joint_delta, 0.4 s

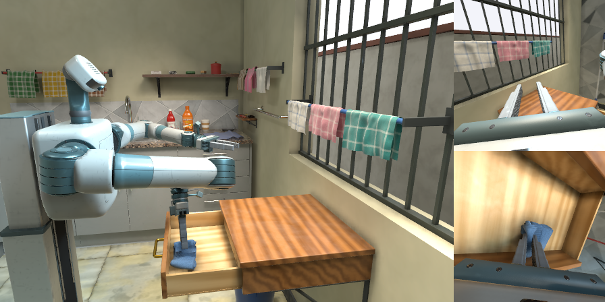R joints 84 -8 -113 109 -92 96 -67, 371 23 750, 5 -46 -89, 9 -88 46, 12. L joints 70 80 -77 131 -10 -11 93, 613 256 1089, 77 -64 -4, -64 -77 0, 39. Torso joints 637. Base. Camera 375 -1017 1372, 15 96 -23, 99 -16 -1

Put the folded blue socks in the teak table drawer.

R487482490474492494496494 L499500500500499500500500 B500500500
